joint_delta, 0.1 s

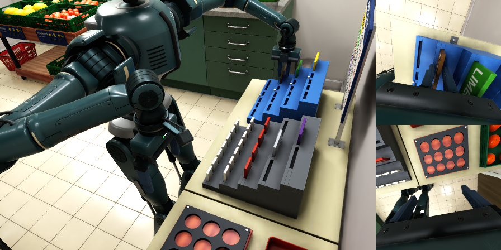R joints 137 89 -124 132 -80 100 -136, 299 -348 283, 0 0 -100, 0 -100 0, 110. L joints 77 78 -97 93 -93 70 -75, 408 473 99, 0 -1 -100, 100 -1 0, 22. Torso joints 475. Base. Camera 589 -691 756, -41 66 -63, 89 45 -10

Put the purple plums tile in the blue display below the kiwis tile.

L501502501502500502499500
